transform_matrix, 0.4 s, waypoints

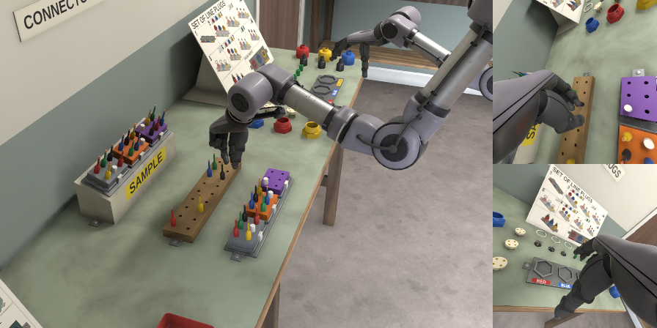R 514 -233 142, 23 0 -97, 97 -10 23, 96, tips 15 -12 123, 26 105 124, 5 106 125, -16 106 122, -40 102 103. L 539 356 95, -5 20 -98, -83 53 15, 16, tips 15 -31 124, 22 -62 125, 5 -62 125, -11 -40 66, -27 -38 60. Base. Camera -78 1185 786, 47 -68 -56, -82 -57 0
right matrix: 0.093 0.969 0.229 0.514 0.995 -0.096 0.002 -0.233 0.024 0.228 -0.973 0.142; gripper: 0.096; thumb: 0.015 -0.012 0.123; index: 0.026 0.105 0.124; middle: 0.005 0.106 0.125; ring: -0.016 0.106 0.122; little: -0.040 0.102 0.103
left matrix: -0.549 -0.834 -0.050 0.539 -0.824 0.530 0.199 0.356 -0.139 0.151 -0.979 0.095; gripper: 0.016; thumb: 0.015 -0.031 0.124; index: 0.022 -0.062 0.125; middle: 0.005 -0.062 0.125; ring: -0.011 -0.040 0.066; little: -0.027 -0.038 0.060
base: 0.000 0.000 0.000

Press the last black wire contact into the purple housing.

left matrix: -0.784 -0.602 0.149 0.570 -0.587 0.798 0.133 0.348 -0.200 0.017 -0.980 0.090; index: 0.022 -0.063 0.125; ring: -0.012 -0.040 0.065; little: -0.027 -0.038 0.059
